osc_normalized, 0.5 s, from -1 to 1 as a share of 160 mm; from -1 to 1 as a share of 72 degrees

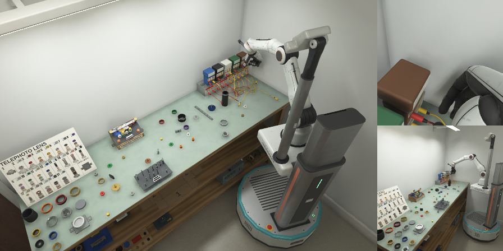R 822 -5 960, 21 24 -95, 39 -91 -15, 6, tips 24 47 155, 25 87 157, 9 61 105, -14 58 93, -30 55 85. Base. Camera -786 791 2110, 69 -11 -72, -23 -97 -7

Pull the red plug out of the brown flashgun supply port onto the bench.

[0.110, 0.049, -0.099, 0.000, 0.000, 0.000, 0.93, 0.004, 0.012, 0.000, 0.004, -0.007, -0.002, 0.000, 0.000, 0.000, 0.000, 0.000, 0.000, 0.000, 0.000, 0.000, 0.000, 0.000, 0.000]
